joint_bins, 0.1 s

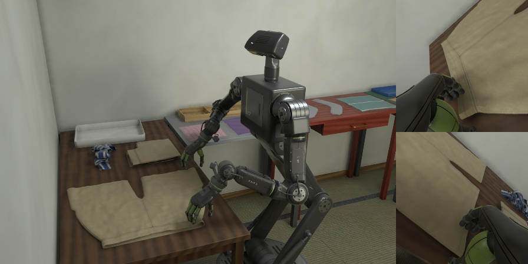R joints 2 55 -44 138 5 -76 65, 318 -205 40, 1 1 -100, 100 0 1, 63, tips 15 8 125, 21 85 125, 4 86 125, -12 87 122, -28 89 109. L joints 1 17 -9 118 9 -80 16, 433 219 37, 0 -1 -100, -100 0 0, 63, tips 15 -8 125, 21 -85 125, 4 -86 125, -12 -87 121, -28 -89 109. Torso joints 446. Base. Camera 846 1404 899, -30 -88 -37, -94 33 -1

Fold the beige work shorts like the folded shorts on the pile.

128 127 128 127 127 129 128 153 128 131 128 128 126 128 128 127 128 128 127 128 128 127 128 128 128 128 127 128 130 128 152 128 125 128 128 130 128 128 129 128 128 129 128 128 129 128 128 128 128 128
